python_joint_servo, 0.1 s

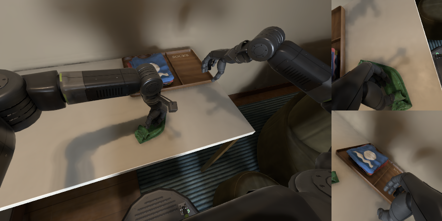R joints 51 74 -37 110 73 -61 21, 503 -318 954, 8 9 -99, 97 21 10, 43, tips 15 18 124, 21 76 125, 4 76 125, -13 76 122, -28 79 109. L joints 94 3 -101 86 86 -74 20, 404 -46 830, -22 45 -87, -39 78 50, 25, tips 15 -27 125, 21 -67 126, 4 -67 125, -12 -67 122, -28 -69 109. Torso joints 241. Base. Head -17 49. Camera 110 14 1324, 56 -22 -80, -30 -95 5
right.servo_j([0.892, 1.283, -0.652, 1.918, 1.277, -1.058, 0.369])
right.gripper.move(0.043)
right.move_thumb(0.015, 0.018, 0.124)
right.move_index(0.021, 0.076, 0.125)
right.move_middle(0.004, 0.076, 0.125)
right.move_ring(-0.013, 0.076, 0.122)
right.move_little(-0.028, 0.079, 0.109)
left.servo_j([1.635, 0.044, -1.768, 1.495, 1.510, -1.283, 0.352])
left.gripper.move(0.025)
left.move_thumb(0.015, -0.027, 0.125)
left.move_index(0.021, -0.067, 0.126)
left.move_middle(0.004, -0.067, 0.125)
left.move_ring(-0.012, -0.067, 0.122)
left.move_little(-0.028, -0.069, 0.109)
torso.move(0.241)
base.move(0.000, 0.000, 0.000)
head.move(-0.301, 0.851)

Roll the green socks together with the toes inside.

right.servo_j([0.890, 1.284, -0.652, 1.917, 1.277, -1.055, 0.369])
right.move_index(0.021, 0.075, 0.125)
right.move_little(-0.028, 0.078, 0.109)
left.servo_j([1.630, 0.117, -1.757, 1.599, 1.456, -1.216, 0.378])
left.gripper.move(0.032)
left.move_thumb(0.015, -0.022, 0.125)
left.move_index(0.021, -0.072, 0.126)
left.move_middle(0.004, -0.072, 0.125)
left.move_ring(-0.012, -0.073, 0.122)
left.move_little(-0.028, -0.074, 0.109)
